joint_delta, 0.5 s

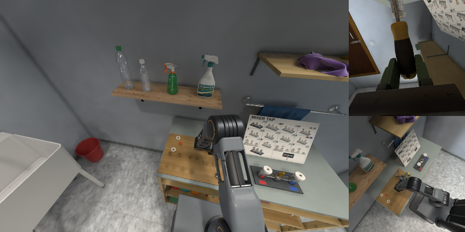R joints -17 51 110 -72 90 -19, 453 -69 184, 0 -99 -11, 100 0 0, 32. Torso joints 554. Base. Camera 21 185 808, 72 16 -68, 21 -98 0

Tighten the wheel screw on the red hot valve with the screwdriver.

R535384552566306417498
